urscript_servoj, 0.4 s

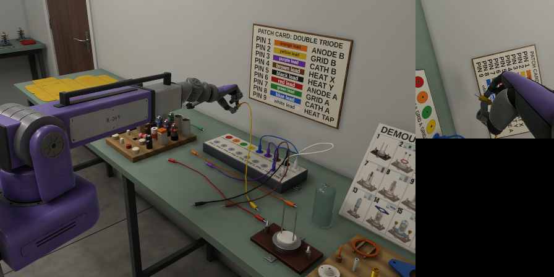R joints -5 84 117 -58 -26 24, 835 -20 200, 46 -55 -70, 89 24 40, 0, tips 18 37 104, 19 58 104, 7 33 70, -8 28 65, -17 31 56. Torso joints 714. Base. Camera -275 -760 708, 70 57 -43, 63 -78 1
servoj([-0.0844, 1.4716, 0.117, -1.0160, -0.4483, 0.4263])
rq_move(255)
set_thumb([0.018, 0.037, 0.104])
set_index([0.019, 0.058, 0.104])
set_middle([0.007, 0.033, 0.070])
set_ring([-0.008, 0.028, 0.065])
set_little([-0.017, 0.031, 0.056])
set_torso([0.714])
set_base([0.000, 0.000, 0.0000])

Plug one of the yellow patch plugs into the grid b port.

servoj([-0.0614, 1.3622, 0.135, -1.6229, -0.4213, 0.5860])
rq_move(254)
set_thumb([0.019, 0.040, 0.102])
set_index([0.019, 0.056, 0.103])
set_middle([0.007, 0.033, 0.075])
set_ring([-0.008, 0.029, 0.066])
set_little([-0.017, 0.031, 0.061])
